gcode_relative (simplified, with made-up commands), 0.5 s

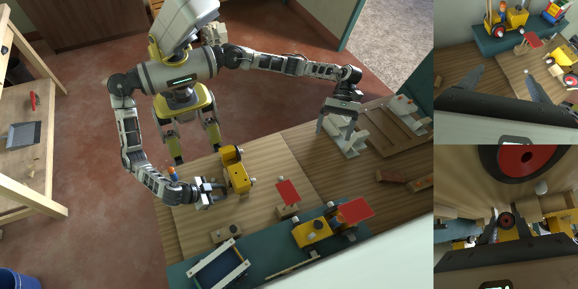R 498 8 71, 1 80 -59, -100 1 0, 37. L 493 436 218, 62 -48 -62, -61 -79 0, 90. Base. Camera 809 -86 918, -52 15 -84, 34 94 -5

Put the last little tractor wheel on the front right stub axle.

T1 G91 G1 X0.2 Y11.1 Z-0.2 A0.0 B0.0 C0.0 S26.0
